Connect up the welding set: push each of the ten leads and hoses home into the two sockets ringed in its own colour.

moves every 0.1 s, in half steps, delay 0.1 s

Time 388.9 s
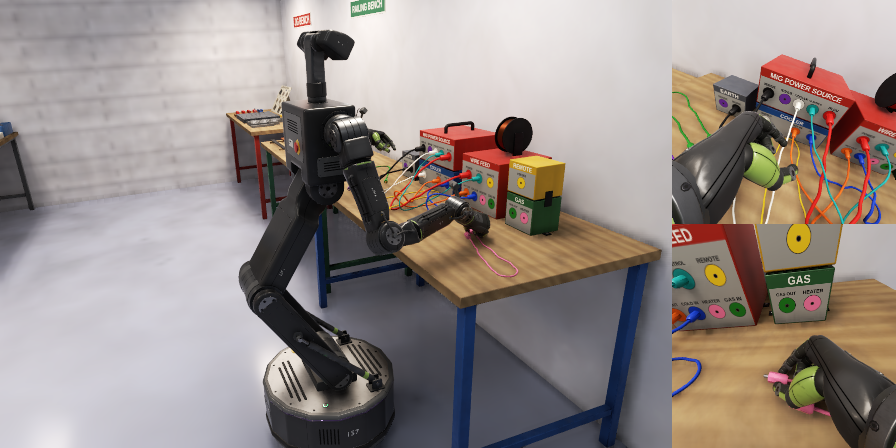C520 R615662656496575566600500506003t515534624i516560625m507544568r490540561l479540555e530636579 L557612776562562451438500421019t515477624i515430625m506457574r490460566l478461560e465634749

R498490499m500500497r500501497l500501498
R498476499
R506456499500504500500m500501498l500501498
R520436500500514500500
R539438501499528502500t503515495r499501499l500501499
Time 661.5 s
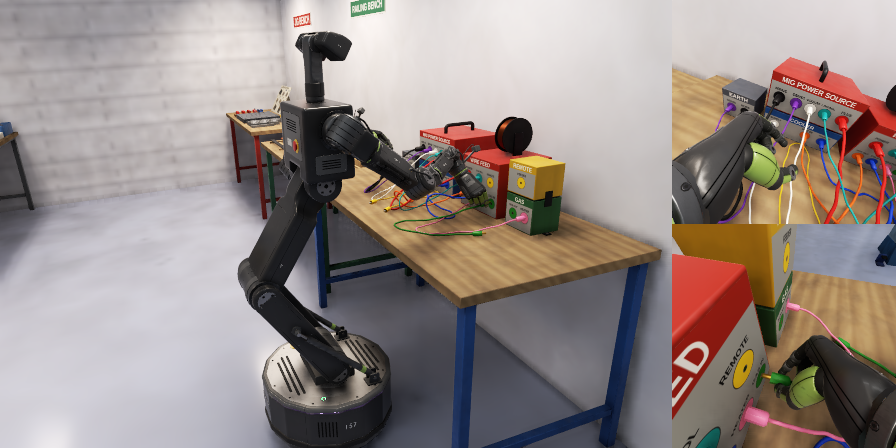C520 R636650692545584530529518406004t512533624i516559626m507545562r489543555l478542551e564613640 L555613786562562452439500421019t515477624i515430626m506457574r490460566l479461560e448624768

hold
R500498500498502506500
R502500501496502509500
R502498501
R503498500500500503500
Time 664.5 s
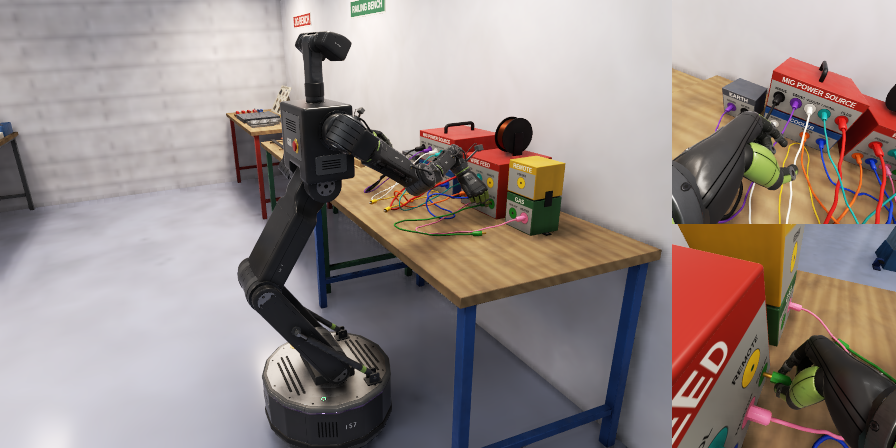C520 R637650693540587528529517406004t512534623i516559626m507545562r489543555l478542551e565611643 L554613786562562452439500421019t515477624i515430626m506457574r490460566l479461560e448624768

R503496500t505527489i504474488
Rt506528487i503469484
Rt509530485i502467482
Rt511528487i504469484
Rt511521492i503477490m500500499
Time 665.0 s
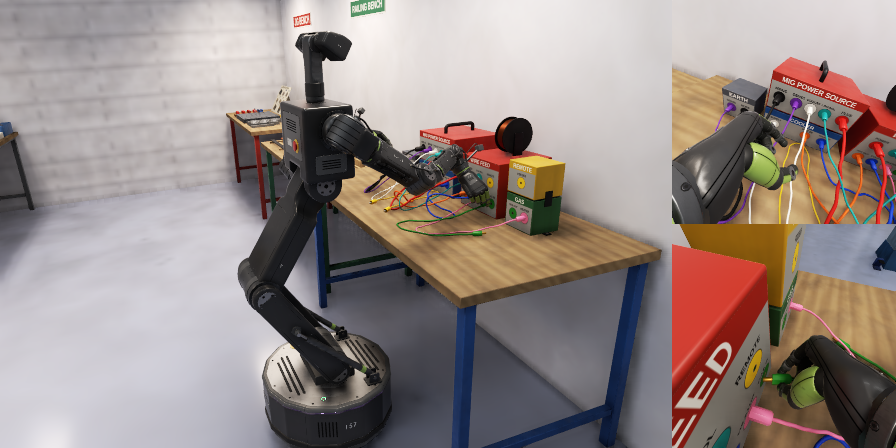C520 R637650693540587528529518406001t508536622i517559626m507545563r489543555l478542551e565610643 L555613786562562452439500421019t515477624i515430626m506457574r490460566l479461560e448624768

hold
Rt510515495i502485494
Rt510519493i503481493
Rt510523491i504478491m500500501
Rt511527489i505475489
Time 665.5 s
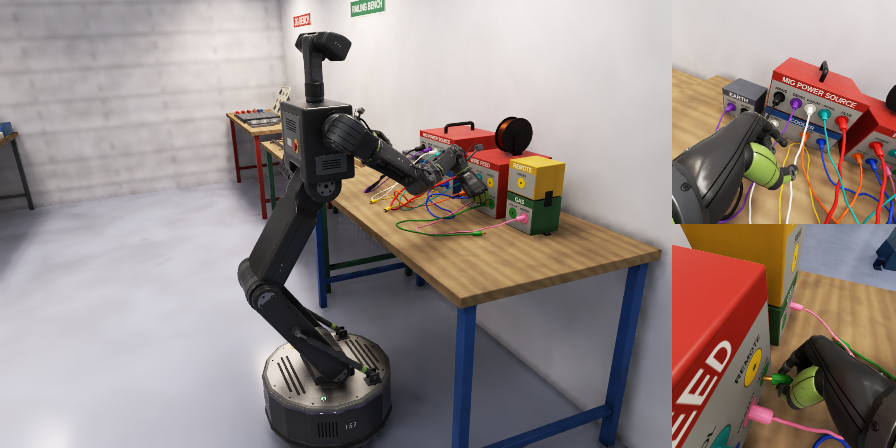C520 R637650693540587529529518406003t510534623i516559626m507545562r489543555l478542551e565610643 L555613786562562452439500421019t515477624i515430626m506457574r490460566l479461560e448624768

R498498496t511531486i506470485
R495498494t512534483i507467482
R493500492t511532485i506469484
R495504494t509524490i504476490m500500499
R496504495t506516494i502484494
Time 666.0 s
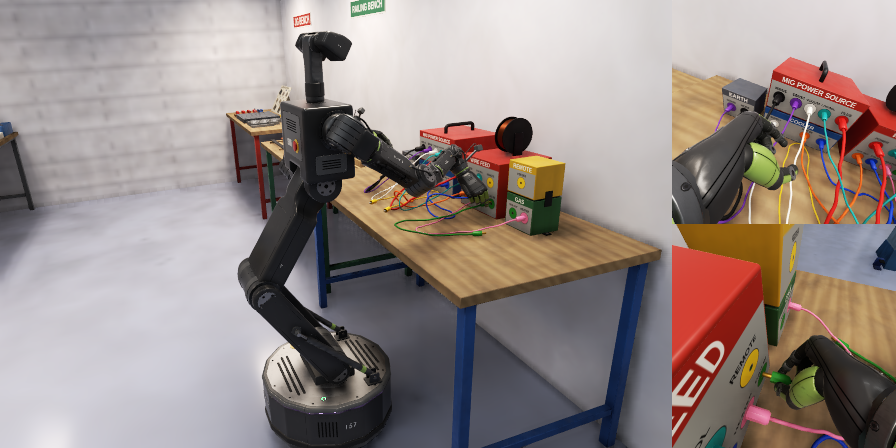C520 R636650693540587529529518406003t513534623i516559626m507545563r489543555l478542551e564611642 L555613786562562452439500421019t515477624i515430626m506457574r490460566l479461560e448624768

Rt505516495i501485494
hold
R498498499t502516495i503484494m500500501
hold
R498498499501496498500
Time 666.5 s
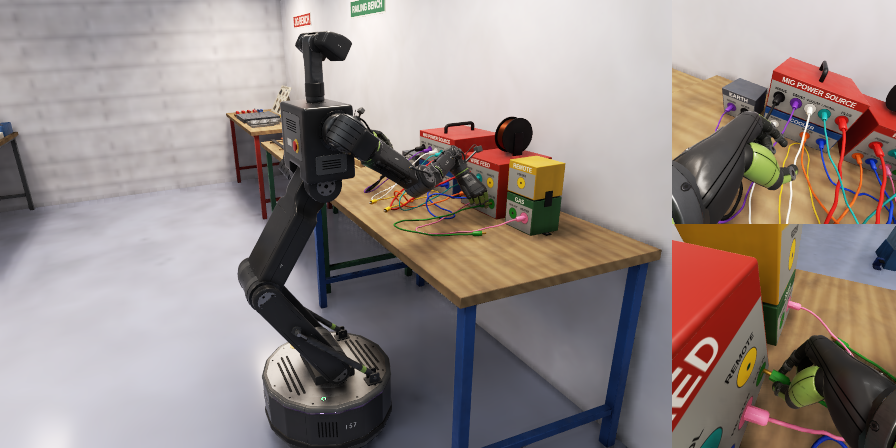C520 R636651693540587528529518406004t516534624i516560626m507545562r489543555l478542551e564612642 L555613786562562452439500421019t515477624i515430626m506457574r490460566l479461560e448624768

R497498498501488498500
R496500495500482500500
R497500498500480500500
R498500499500482500500t500516494
hold
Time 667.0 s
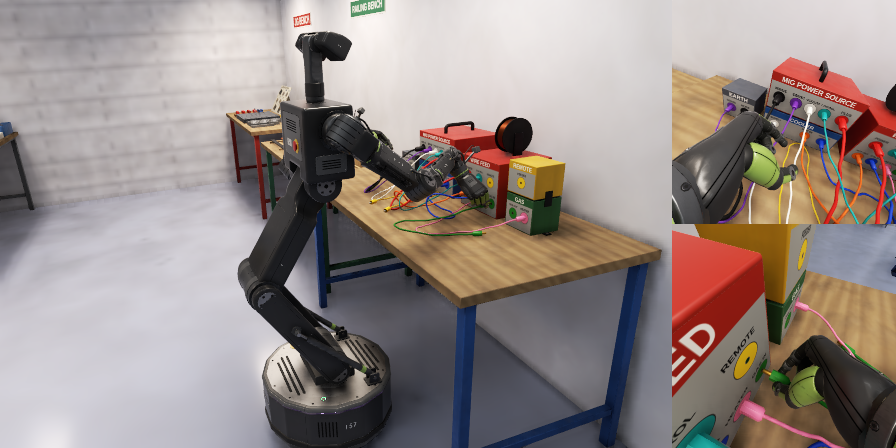C520 R635651693537587534541517410004t516534624i516560626m507545563r489543555l478542551e564614638 L555613786562562452439500421019t515477624i515430626m506457574r490460566l479461560e448624768

R500498497
hold
hold
R501498496500506500500e505490506
R502498494500512500500
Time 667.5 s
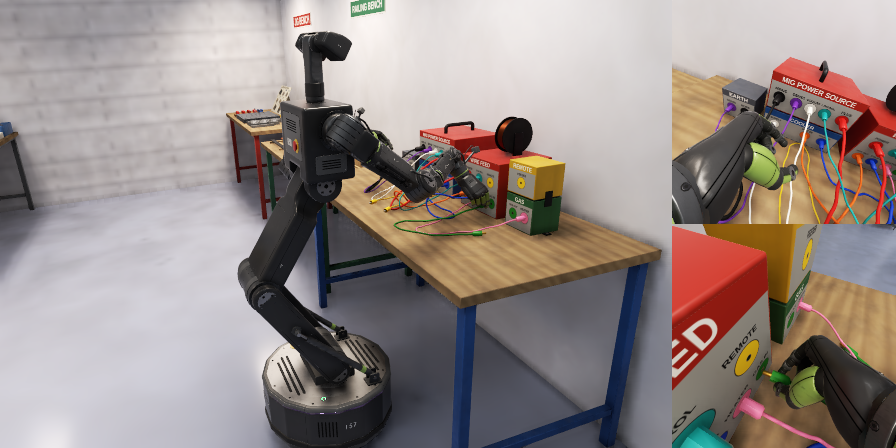C520 R635652693536587534543517411004t514534623i516560626m507545563r489543555l478542551e564615637 L555613786562562452439500421019t515477624i515430626m506457574r490460566l479461560e448624768

R504498498
R504498498
R506498499
R504498501
R503496500
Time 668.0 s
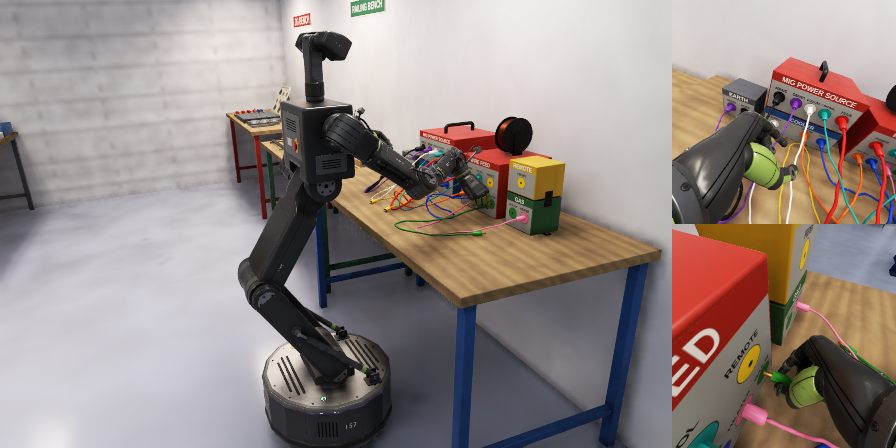C520 R637652693537587532538517409004t513534623i516560626m507545563r489543555l478542551e565613638 L555613786562562452439500421019t515477624i515430626m506457574r490460566l479461560e448624768

Rt503519493i503479492
Rt504522491i504476490
Rt505526489i505473488
Rt505529487i506470485
Rt505526489i506472487
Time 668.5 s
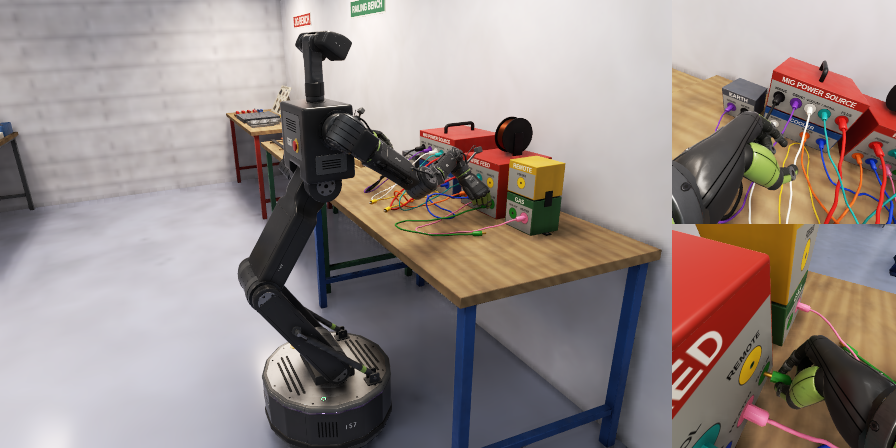C520 R637652693537587532538517409003t513535623i516560626m507545563r489543555l478542551e565612639 L555613786562562452439500421019t515477624i515430626m506457574r490460566l479461560e448624768

Rt504521492i504476490
R499494502t504523491i504475490
R501490506t503515495i503483494m500500499
R504488511t503518494i502479492
R508490513t503520492i501474489
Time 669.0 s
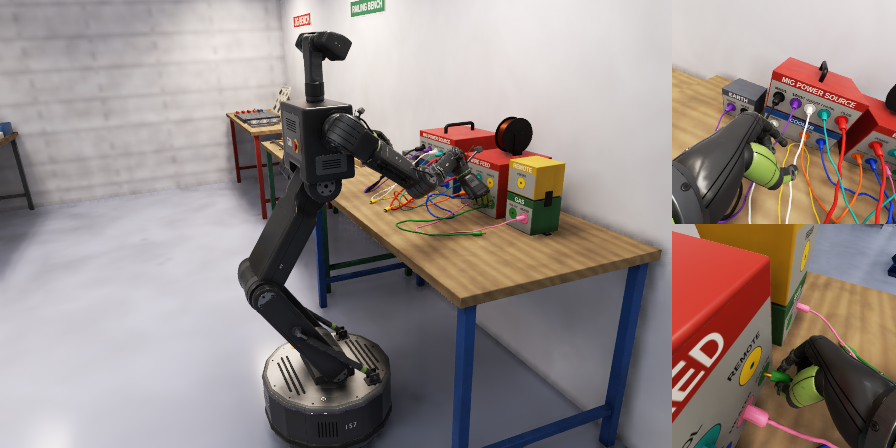C520 R637651693537587532538517409003t513536623i517562626m507545562r489543555l478542551e565612639 L555613785562562452439500421019t515477624i515430626m506457574r490460566l479461560e448624768

R512494511t504524490i504471487m500500501
R514494511t505527487i505467484
R513492512t506529485i505464481
Rt506530484i506463480
Rt507530485i507463481
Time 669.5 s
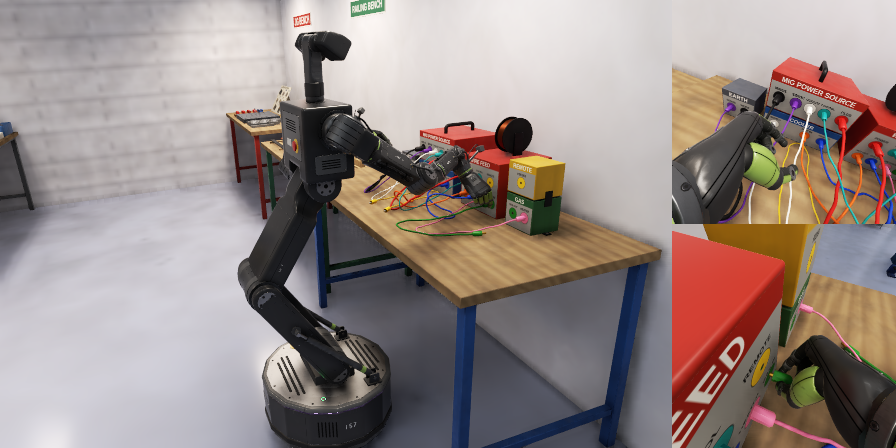C520 R639651694537587531537517409002t511537623i515562626m507545563r489543555l478542551e566610642 L555613785562562452439500421019t515477624i515430626m506457574r490460566l479461560e448624768

hold
hold
R500492507
R497490508
hold
R503492510
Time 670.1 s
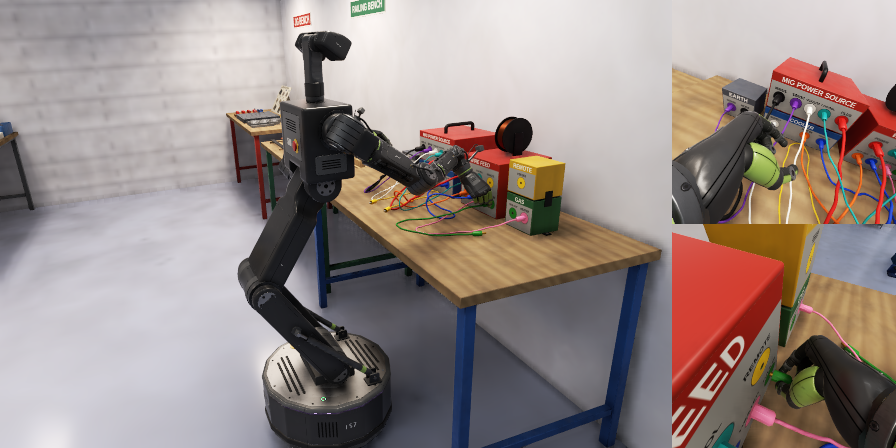C520 R639651694537587531537517409002t513537623i515562626m507545563r489543555l478542551e565610642 L555613786562562452439500421019t515477624i515430626m506457574r490460566l479461560e448624768

R507492510
R510492513
R514492515
R514492515e510482510
R514492515
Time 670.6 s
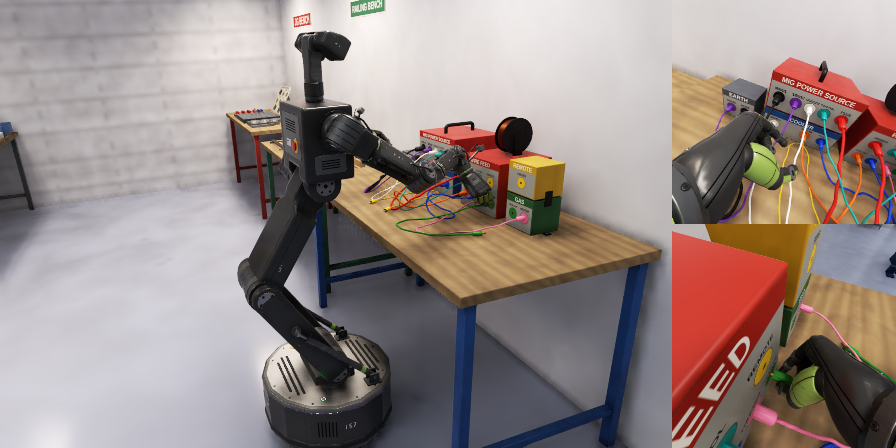C520 R640651694537588531537517408002t511537622i515562626m507545563r489543555l478542551e566609644 L554612785562562452439500421019t515477624i515430626m506457574r490460566l479461560e448624768

R512492514
hold
hold
R503492510
R495492506i508461479
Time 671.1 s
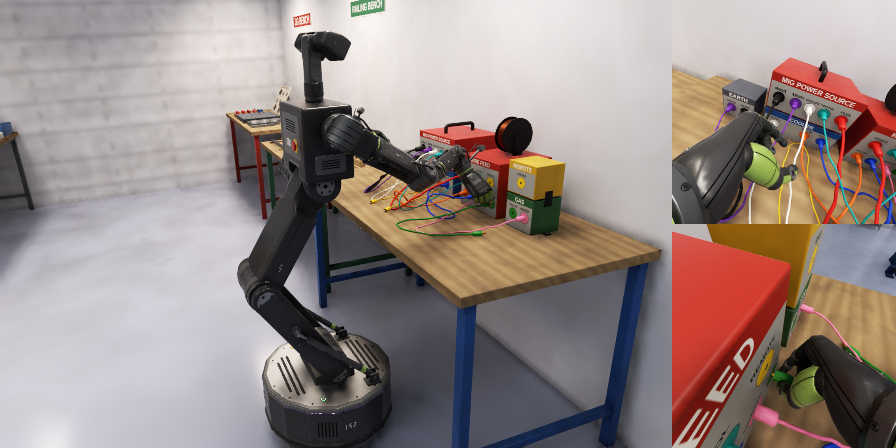C520 R640651695537588531537517408001t510538622i515563626m507545563r489543555l478542551e567607643 L554612785563562452439500421019t515477624i515430626m506457574r490460566l479461560e448624768

R490494503
R486494499
R481494496
R476494492
R474494488
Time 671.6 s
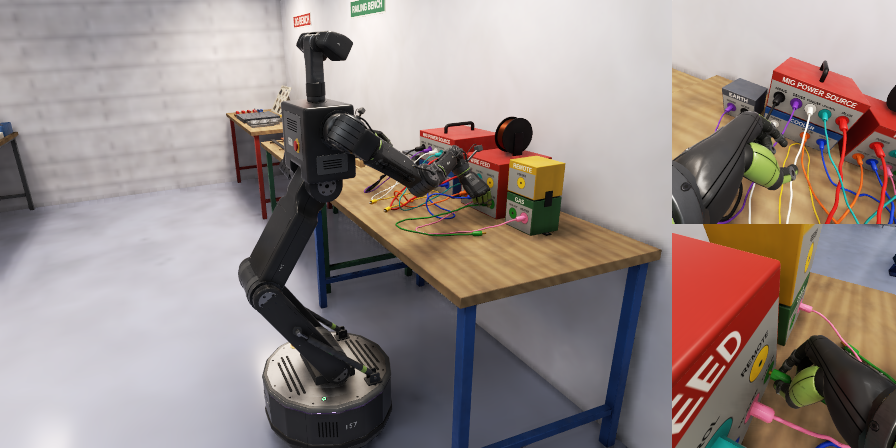C520 R638651694538587532538517409002t516537623i516562626m507545563r489543555l478542551e566610640 L555613786562562452439500421019t515477624i515430626m506457574r490460566l479461560e448624768

R474494488t502530485i507463480
Rt503528487i507466483
Rt503520492i504473489m499500499
Rt506512496i503481493
R500498497i502482493
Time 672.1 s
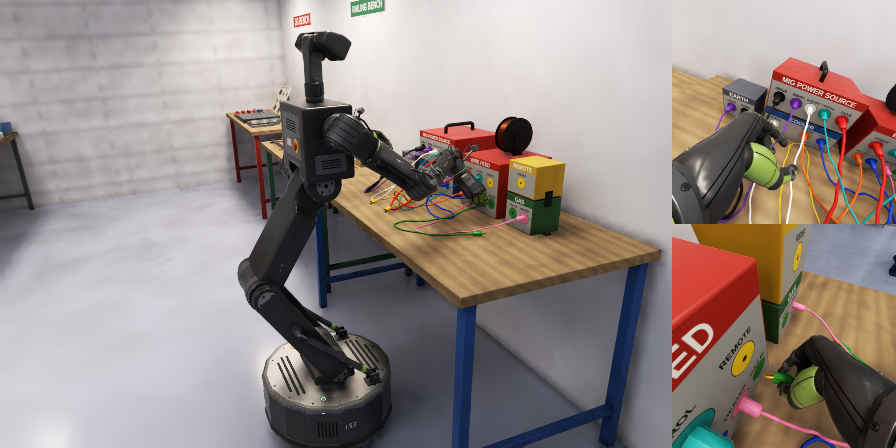C520 R634650693538587532538517409001t509536622i517560626m506545562r489543555l478542551e565613637 L555613786562562452439500421019t515477624i515430626m506457574r490460566l479461560e448624768

Rt508514496i501484494
hold
Rt505517495m500500501
hold
R500498497500502500500
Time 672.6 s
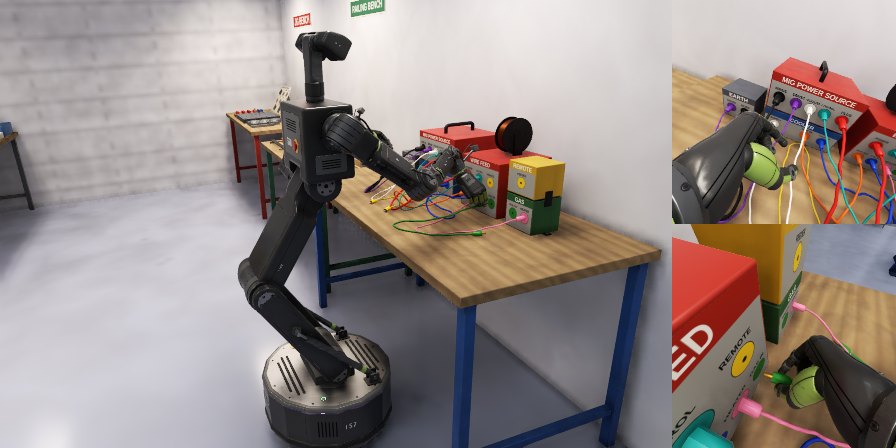C520 R634650692537587532538517409004t511534624i517560626m506545562r489543555l478542551e565613637 L555613786562562452439500421019t515477624i515430626m506457574r490460566l479461560e448624768

R500498497501504498500
R502498497504506495500
R505500496503508492500
R507498498502508494500
R508498499
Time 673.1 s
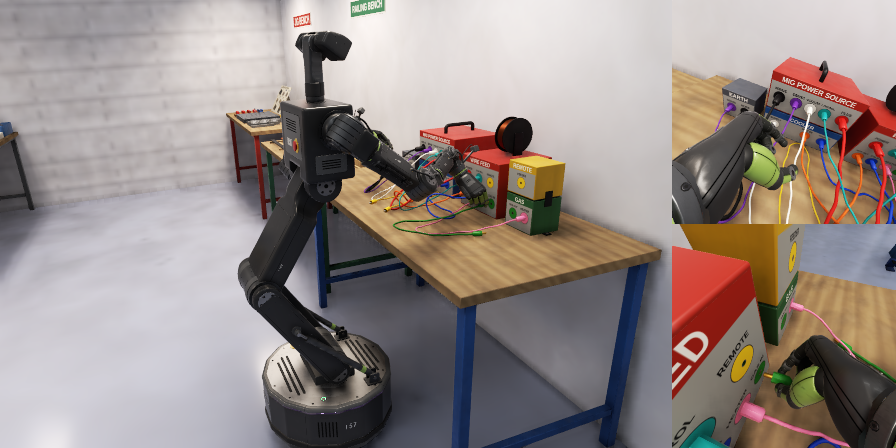C520 R635650692542585532534517408004t511534624i517560626m506545563r489543555l478542551e565614637 L555613786562562452439500421019t515477624i515430626m506457574r490460566l479461560e448624768

R506496499
hold
Rt505518494i501485495
hold
R500498497
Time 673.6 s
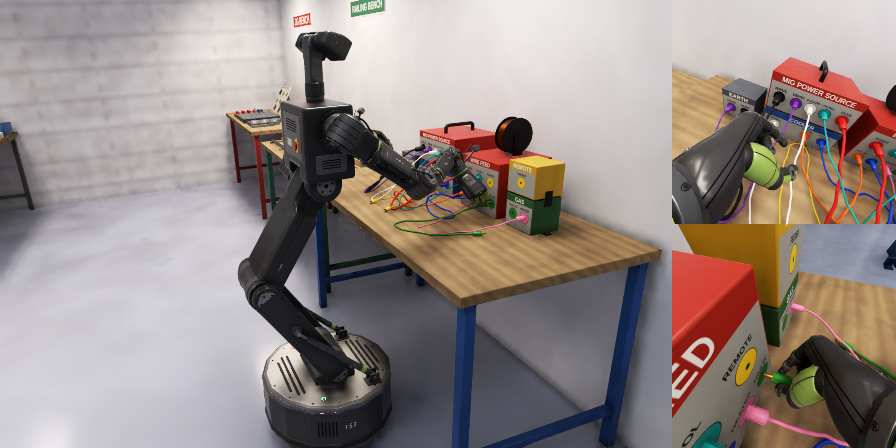C520 R636650693543585532533518407004t511534624i516560626m506545563r489543555l478542551e565613638 L555613786562562452439500421019t515477624i515430626m506457574r490460566l479461560e448624768

hold
hold
R500498500499498504500
R500500503496498509500
R503498502497498508500
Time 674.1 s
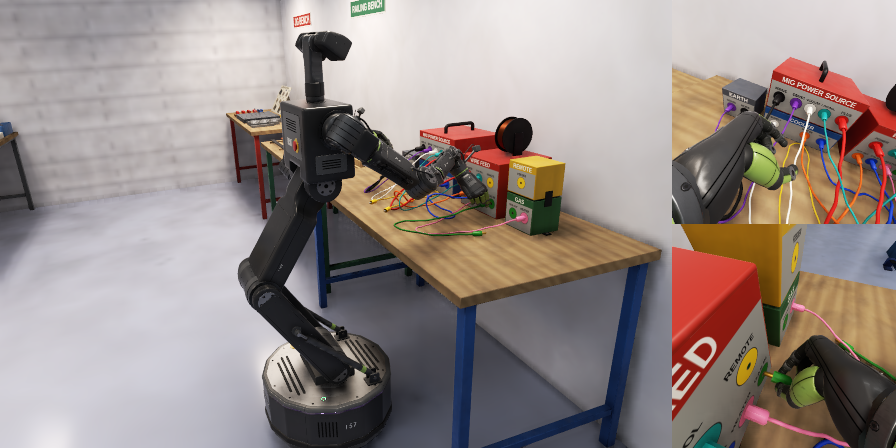C520 R636650693541586531534518408003t512535624i515561626m506545563r489543555l478542551e565612639 L555613786562562452439500421019t515477624i515430626m506457574r490460566l479461560e448624768

R504498501
R504498498
R506498499
Rt505520492i503481493
Rt506523490i504477491
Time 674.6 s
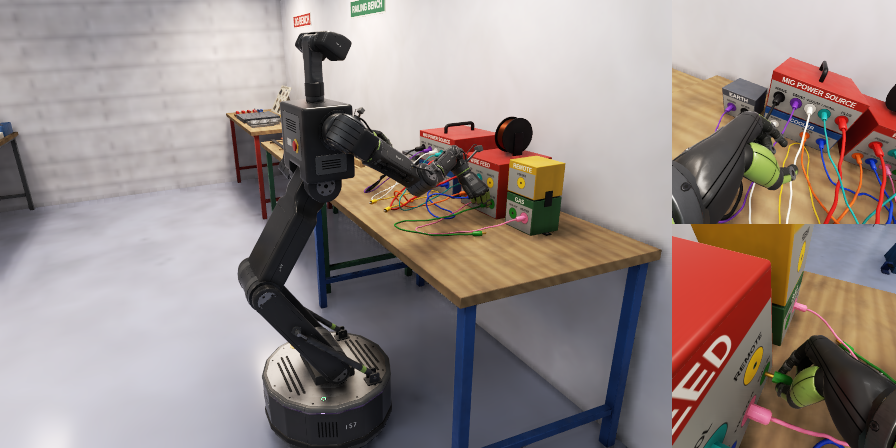C520 R637651693538587530534517407003t510535623i515561626m506545563r489543555l478542551e565610641 L554613786562562452439500421019t515477624i515430626m506457574r490460566l479461560e448624768

R503496500t507527488i505473488
Rt508529486i506470486
Rt509531484i507467483
Rt510532483i507465482
hold
